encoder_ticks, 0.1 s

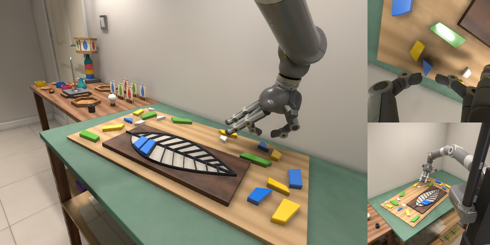R joints -2 83 22 40 -30 63 -161, 807 178 69, 5 20 -98, -90 43 4, 28, tips 0 -26 158, 30 125 157, 0 24 160, -30 123 159. Torso joints 890. Base. Camera 356 -275 339, 31 87 -39, 95 -31 6
2027,2993,2296,2507,1710,2767,220,28,0,-26,158,30,125,157,0,24,160,-30,123,159,890,0,0,2048

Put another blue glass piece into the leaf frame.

2025,3006,2296,2494,1709,2767,218,27,0,-26,157,30,125,157,0,25,160,-30,125,157,890,0,0,2048
